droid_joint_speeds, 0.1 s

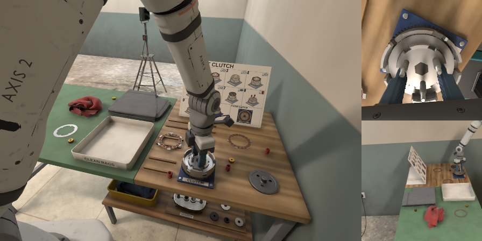R joints 47 34 117 0 29 31, 379 -341 894, 0 -1 -100, -97 -23 0, 43. Torso joints 535. Base. Camera -28 -242 1333, 82 -7 -57, -7 -100 3

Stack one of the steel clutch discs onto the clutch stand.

[0.00, -0.21, -0.03, 0.00, 0.25, 0.00, 0.61, 0.001, 0.000, 0.000, 0.00]
